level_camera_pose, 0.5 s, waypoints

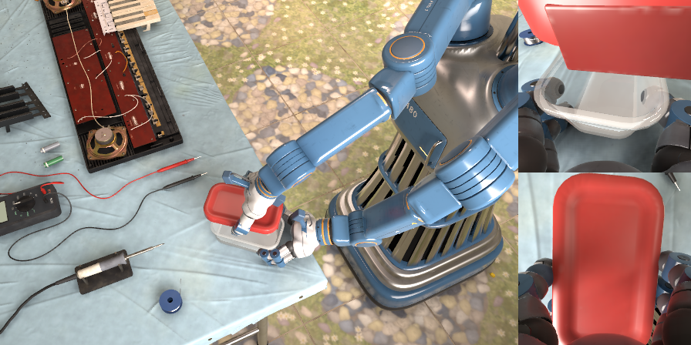R -39 967 555, -42 90 11, 25 0 97, 91, tips 0 -56 116, 15 58 117, -16 58 117. L 15 1052 525, -95 31 7, 8 0 100, 71, tips 0 47 116, 15 -47 117, -16 -44 117. Camera 1080, -1 83 56, 100 1 0
R490742389458590511525500597091t500500500i500500500m500500500 L504763381405531507508500600071t500500500i500500500m500500500

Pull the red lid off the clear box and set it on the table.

R486742399458590510524500597077t500512501i500489501m500488501 L495763370408531524525500597056t500488498i499512499m502508499
